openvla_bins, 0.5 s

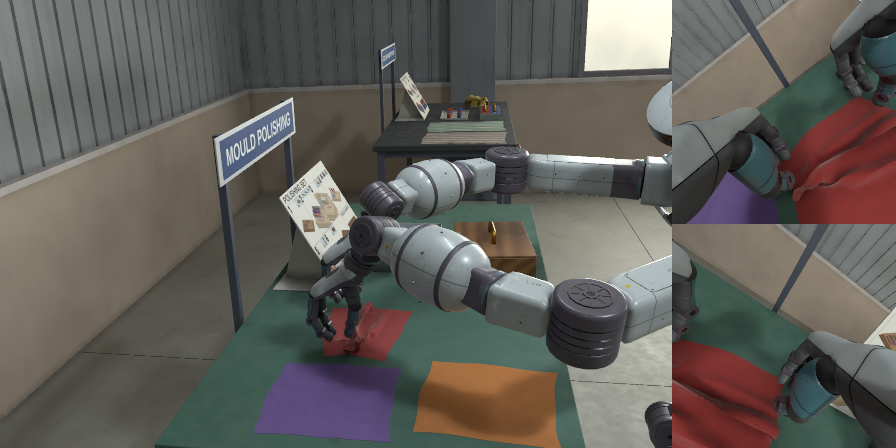R 25 174 1657, 15 94 29, -95 6 30, 21, tips 21 37 153, 30 79 155, 5 78 155. L 7 233 1464, 14 95 28, 95 -5 -30, 20, tips 21 -38 153, 30 -78 155, 6 -78 155. Base. Camera 733, -6 -95 -31

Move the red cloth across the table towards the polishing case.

129 139 133 128 128 128 45 128 128 128 128 128 128 128 128 128 128 142 133 128 128 128 43 128 128 128 128 128 128 128 128 128 128 128 128
